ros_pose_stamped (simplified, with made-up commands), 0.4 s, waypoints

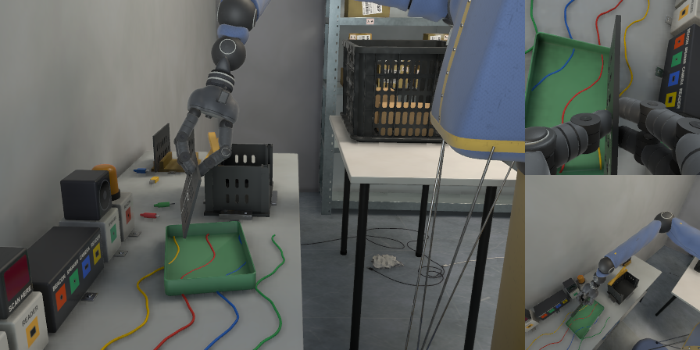R 711 331 208, 16 50 -85, 89 29 34, 0, tips 0 -10 176, 15 12 178, -15 12 178. Base. Camera 410 1340 516, 15 -94 -30, -99 -16 0
pose: {position: {x: 0.7108, y: 0.3306, z: 0.2075}, orientation: {x: -0.533, y: -0.800, z: -0.264, w: 0.075}}
gripper: {position: 0.0000}
thumb: {thumb_x: 0.0000, thumb_y: -0.0095, thumb_z: 0.1762}
index: {index_x: 0.0152, index_y: 0.0118, index_z: 0.1777}
middle: {middle_x: -0.0152, middle_y: 0.0116, middle_z: 0.1778}
base: {forward: 0.0000, left: 0.0000, turn_left: 0.000}

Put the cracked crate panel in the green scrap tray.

pose: {position: {x: 0.7184, y: 0.3598, z: 0.1752}, orientation: {x: -0.534, y: -0.798, z: -0.268, w: 0.073}}
thumb: {thumb_x: 0.0000, thumb_y: 0.0201, thumb_z: 0.1588}
index: {index_x: 0.0152, index_y: -0.0108, index_z: 0.1670}
middle: {middle_x: -0.0152, middle_y: -0.0113, middle_z: 0.1660}
base: {forward: -0.0001, left: 0.0001, turn_left: 0.000}
